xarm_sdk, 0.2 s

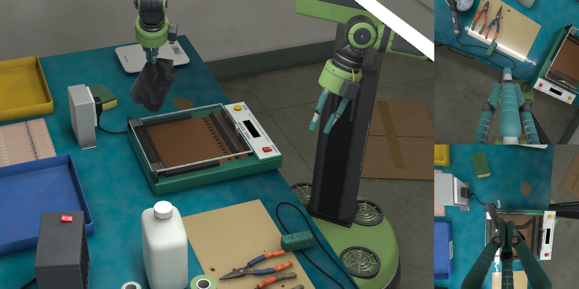R 388 -429 1022, -34 -22 -91, -93 19 31, 4. L 506 67 1037, 31 -21 -93, 12 -96 25, 30. Camera 1810 391 1974, -73 -32 -60, -42 91 2
right.set_servo_cartesian([388.0, -428.9, 1022.4, 161.5, -15.7, -96.5])
right.set_gripper_position(37)
left.set_servo_cartesian([506.2, 66.9, 1037.2, 164.7, -15.7, 11.5])
left.set_gripper_position(253)

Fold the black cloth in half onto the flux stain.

right.set_servo_cartesian([368.9, -452.0, 1020.4, 161.5, -15.7, -106.0])
right.set_gripper_position(0)
left.set_servo_cartesian([506.1, 66.8, 1037.2, 164.7, -15.8, 11.5])
